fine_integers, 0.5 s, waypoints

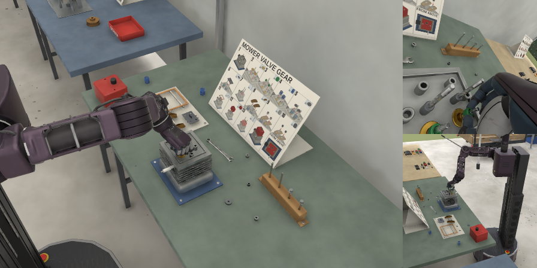R 528 12 145, 0 0 -100, 76 -65 0, 1, tips 14 29 90, 16 47 92, 6 37 54, -8 36 48, -18 35 44. Base. Camera 349 -833 1080, 20 68 -70, 96 -27 1
52751,1225,14485,28524,13108,11,86,1353,2858,8993,1564,4721,9193,572,3685,5414,-803,3578,4810,-1786,3463,4354,0,0,0

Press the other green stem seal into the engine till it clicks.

52800,1160,14253,28529,13105,-9,4,1642,4322,8227,1864,3120,8091,571,3737,5305,-904,3665,4732,-1755,3455,4393,0,7,0
